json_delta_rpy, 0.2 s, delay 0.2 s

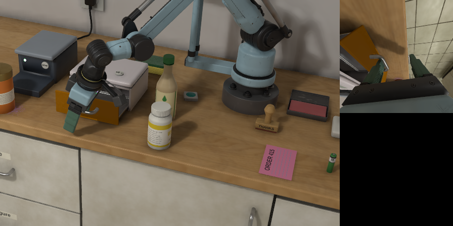R 329 -380 41, -13 -34 -93, 99 -1 -14, 71. Camera 1381 139 760, -83 -22 -51, -30 95 7

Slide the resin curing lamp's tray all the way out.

{"arm": {"position": {"x": 7.9, "y": 0.4, "z": 0.1}}}
